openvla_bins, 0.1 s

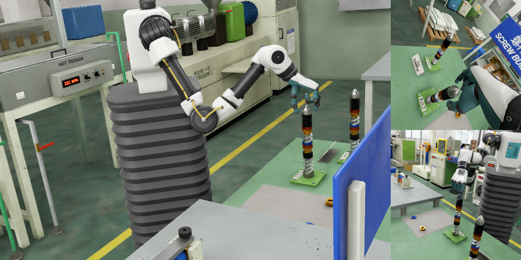R 380 -74 1501, 11 94 32, 99 -13 3, 32, tips 15 14 124, 15 80 125, 6 43 75, -10 40 66, -22 39 59. Base. Camera 728, -11 -94 -33

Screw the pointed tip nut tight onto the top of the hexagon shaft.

128 128 128 126 115 124 86 128 128 128 128 128 128 128 128 128 128 128 128 128 128 128 128 128 128
